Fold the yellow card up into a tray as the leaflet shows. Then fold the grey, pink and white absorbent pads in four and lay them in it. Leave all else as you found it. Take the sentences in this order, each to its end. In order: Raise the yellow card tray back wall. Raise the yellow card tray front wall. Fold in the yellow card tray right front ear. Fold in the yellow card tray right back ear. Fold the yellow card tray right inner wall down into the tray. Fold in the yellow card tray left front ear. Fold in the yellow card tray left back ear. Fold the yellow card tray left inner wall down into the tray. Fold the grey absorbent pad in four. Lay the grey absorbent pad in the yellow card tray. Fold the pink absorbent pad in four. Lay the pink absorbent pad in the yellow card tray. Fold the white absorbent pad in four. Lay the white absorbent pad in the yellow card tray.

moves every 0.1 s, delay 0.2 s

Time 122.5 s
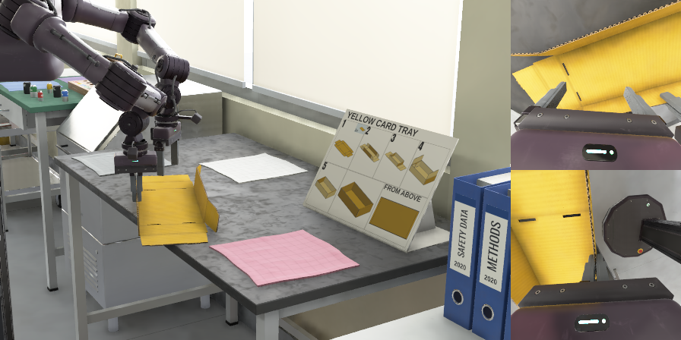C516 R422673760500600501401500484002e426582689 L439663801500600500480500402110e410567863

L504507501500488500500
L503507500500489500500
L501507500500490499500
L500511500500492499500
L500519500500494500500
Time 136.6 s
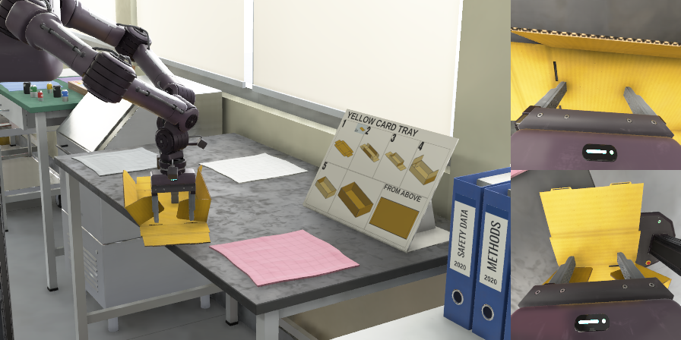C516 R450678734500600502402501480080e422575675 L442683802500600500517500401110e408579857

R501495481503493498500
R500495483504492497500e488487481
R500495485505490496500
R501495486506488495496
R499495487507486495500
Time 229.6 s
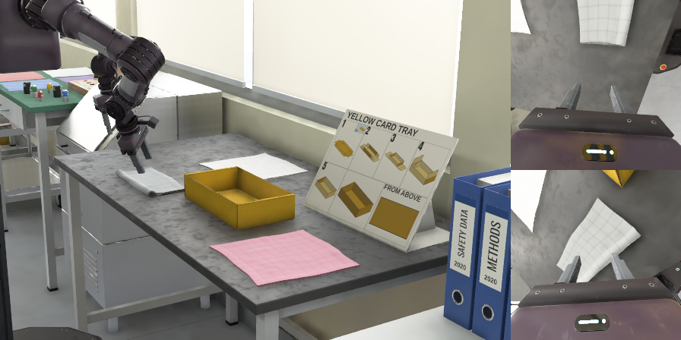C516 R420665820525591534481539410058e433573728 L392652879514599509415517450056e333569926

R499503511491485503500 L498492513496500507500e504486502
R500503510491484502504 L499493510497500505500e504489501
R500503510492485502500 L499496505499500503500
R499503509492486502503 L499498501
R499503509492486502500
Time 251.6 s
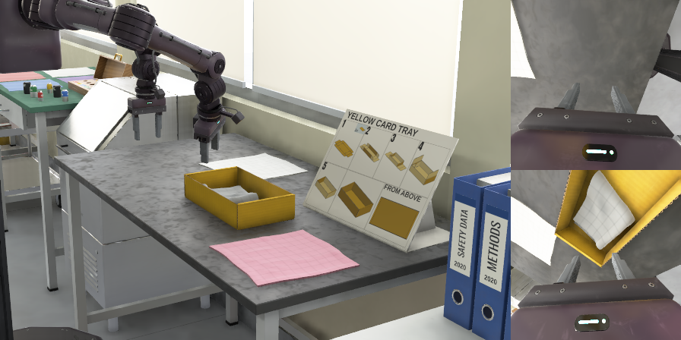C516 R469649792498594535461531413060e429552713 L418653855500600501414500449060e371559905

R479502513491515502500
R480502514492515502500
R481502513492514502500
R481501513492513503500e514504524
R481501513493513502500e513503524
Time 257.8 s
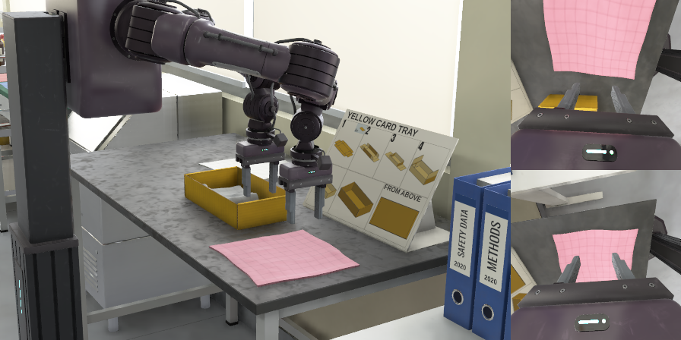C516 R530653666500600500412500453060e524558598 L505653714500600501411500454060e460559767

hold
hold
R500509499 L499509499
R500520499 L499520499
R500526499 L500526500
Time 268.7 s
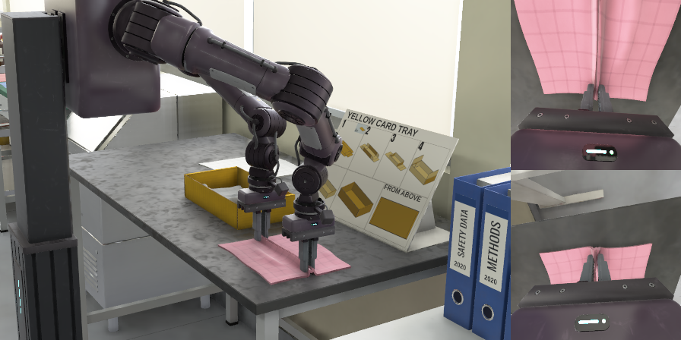C516 R532681665500600500411500454007e522570604 L506681713500600500411500454009e462574757

R498472500 L498472500
R498472500 L498473501
R499474500 L499474501
R500475501500500500500 L500475501500500500500
R500476502500500499500 L501476502
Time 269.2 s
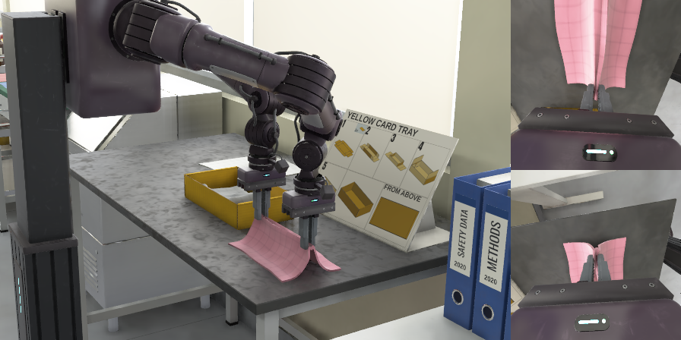C516 R531667665500600500411500454007e523565600 L506667713500600500411500454009e461567762

R502476504 L502476504500500499500
R504477506501500499500e504489503 L504477507501500498500e500485504
R507478509501500498500 L507479510501500498500e501484504
R508483509501500497500 L509483510501500498500
R509488510501499497500 L510488510502500497500
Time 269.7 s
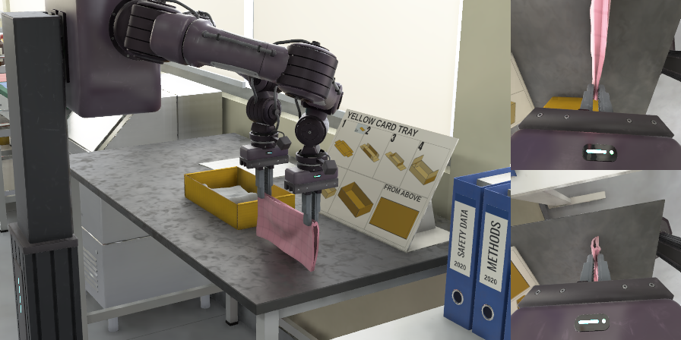C516 R534654667502600501411502454007e523559598 L508654715502600501411502454009e461560766

R510493511501499497500 L511494511502500497500
R511498512501500497500 L511498512502500497500
R512500512502500496500 L512500513502500496500
R513499513503500495500 L513500513502500495500
R513499512502500495500 L513499513502500495500
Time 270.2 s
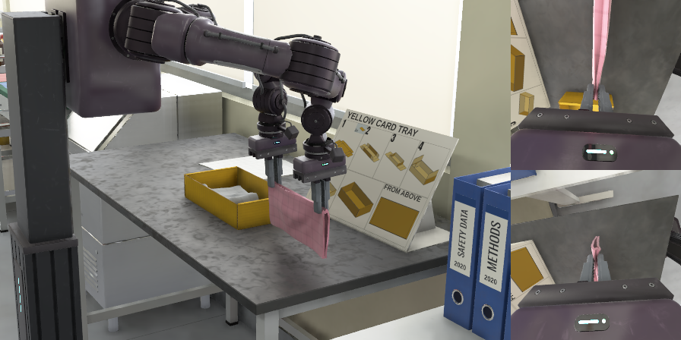C516 R540650673507600504412508454007e525557601 L515650721507600504411508454009e461556767

R512499511502500496500 L512499512502500496500
R511499511502500496500 L510499510502500497500
R508499508501500497500 L508499508501500497500
R503499504501500498500 L503499504501500498500
hold
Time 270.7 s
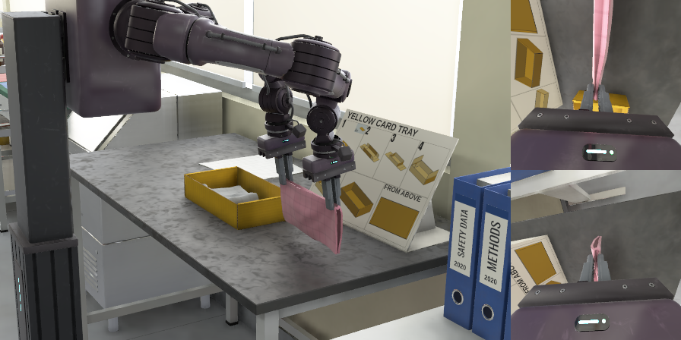C516 R547650679514599507412516455007e525557605 L522650727514599508412516455009e461555768

R499499500
hold
L499500501
L499500501
R499500500
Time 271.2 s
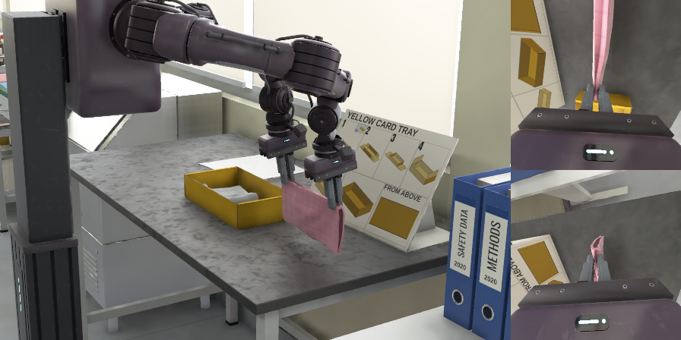C516 R548650680515599508412517455007e526558605 L523650728515598508413517455009e460555768

hold
hold
hold
hold
hold
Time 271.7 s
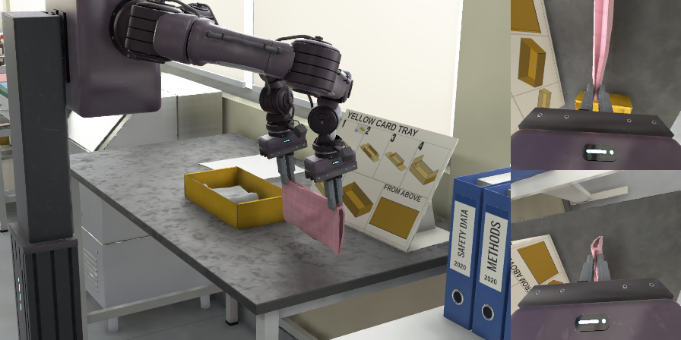C516 R548650680515599508412517455007e526558605 L523650728515598508413517455009e460555768

hold
hold
hold
hold
hold
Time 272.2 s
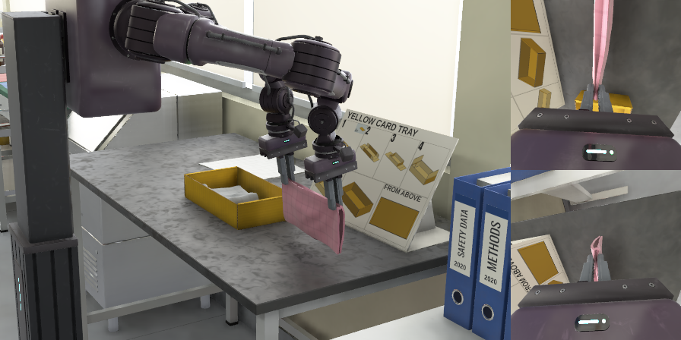C516 R548650680515599508412517455007e526558605 L523650728515599508413517455009e460555768

R496505499501500497500 L496505499501500498500
R494511497502500495500 L493511497502500495500
R491514496503500493500 L490514496503500493500
R489514495504500492500 L489513496504500493500
R487512494504500492500 L487512495504500493500
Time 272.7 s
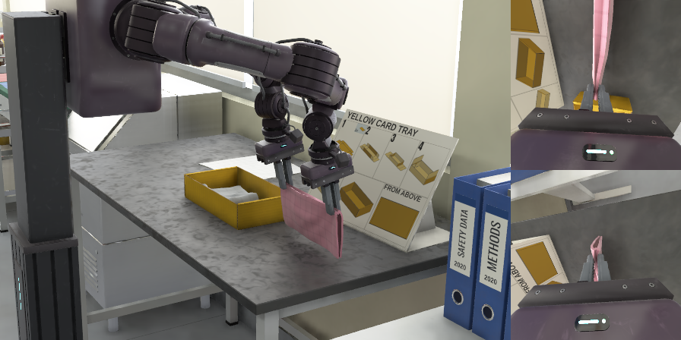C516 R547653679520598510413522455007e525559603 L521653727520597510413522455009e460556768

R485510493504500492500 L485511493504500492500
R483510492505500492500e494502485 L482511492504500492500
R482510492505500492500e493503485 L482510492504500491500e499506499
R482511492504500491500 L482512492504500491500
R481514491504500491500 L482514491504500492500
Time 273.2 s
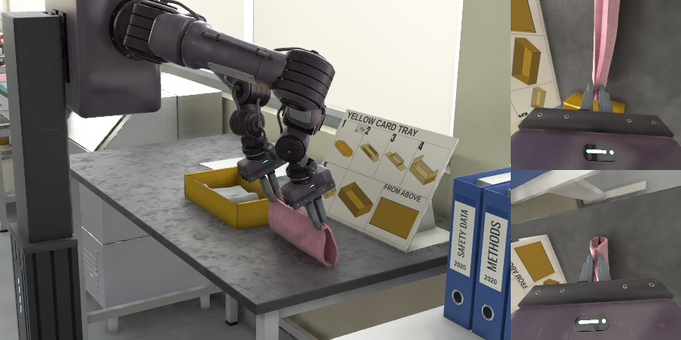C516 R539660675533593518418538458007e521562595 L514660723533593518418538457009e457561770

R482515491505500491500 L481515491504500492500
R482515492505500492500 L481515492504500492500
R482514492504500492500 L482514492504500492500
R482514492504499492500 L482514492504500492500
R483514493504499492500 L483515492503500493500
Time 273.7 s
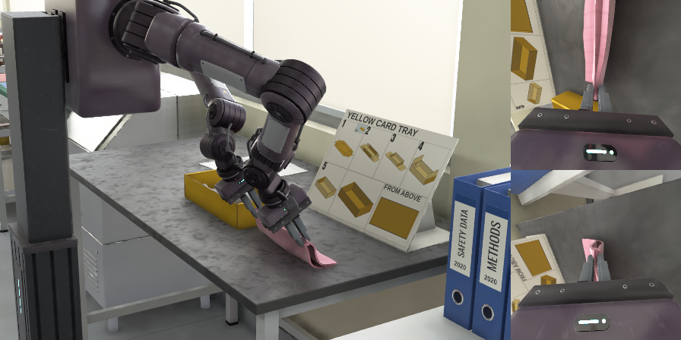C516 R529669670547585525425553461007e517566588 L504668718547584525425554461009e457568767

R485514494504500492500e500515511 L484514493503500493500
R487514494504500493500e497520510 L486514494504500493500
R487513494504500493500e495523511 L487514494504500494500
R490511495503501494500e495521512 L488512495502500495500
R492508497503501495500e496517511 L491509497502500496500
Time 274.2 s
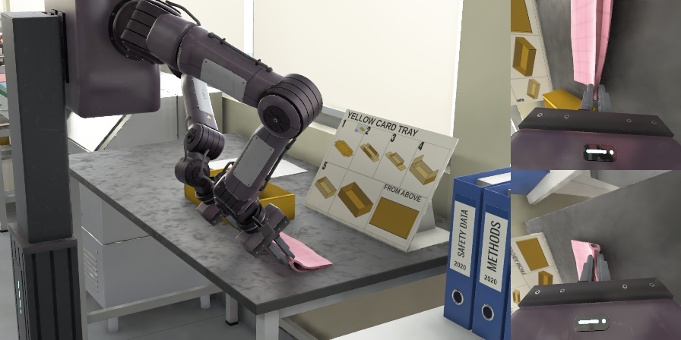C516 R521677666557576530433565465007e516573591 L496677714558575531433566465008e458577761

R495504499 L495505499
L497501500
R500499501500500499500
hold
R499499500500500499525 L499499500500500500523
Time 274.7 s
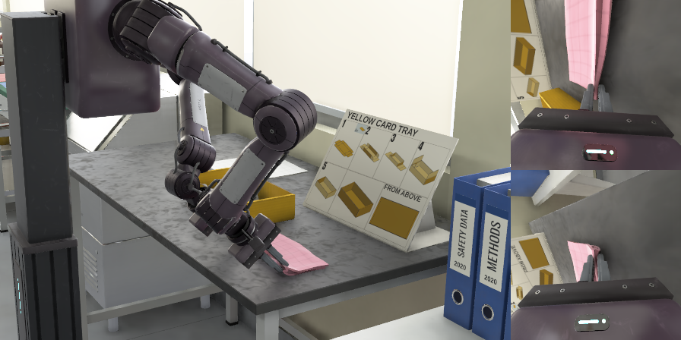C516 R518680664561572532436569467007e514580595 L493680713561572532436569467008e458580756

R499499500
R499498501e496502494 L499499501
R500497502e495502491 L500498502
R500498501e496501493 L501497501
R499497501e497500493 L502496501
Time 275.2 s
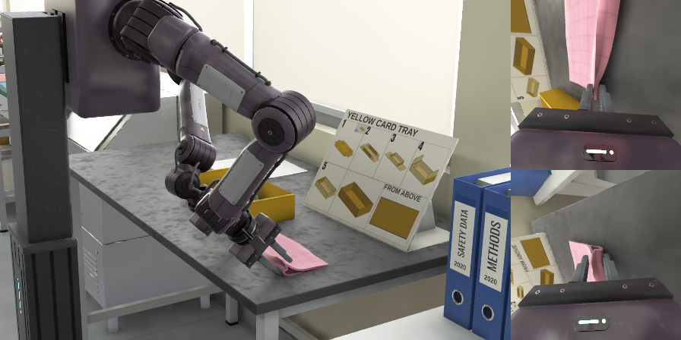C516 R519680665562572532436570467031e514580594 L493680713561572532436569467018e458580757

R500495501e497499492 L501494501
R496492499e495499490 L497491499
R491488497e493500488 L492489497
R488485494e492500486 L487487495
R486484494e491501486 L485484493
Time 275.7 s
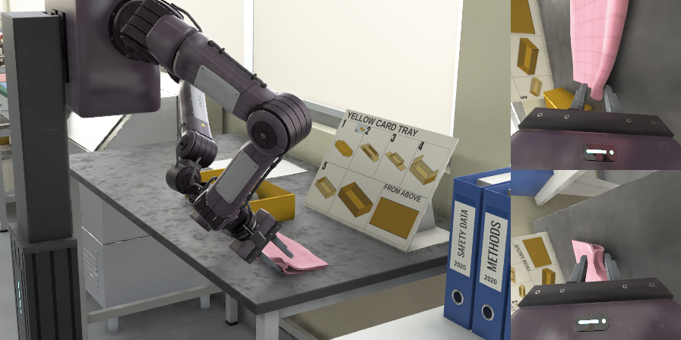C516 R518677664562572532436569467032e511581590 L493677713561572532436569467031e457580758

R486482494e491500485 L487482494500500499500
R488483495e491500487 L489482495
R493489498 L493489497
hold
R500500500500500500500
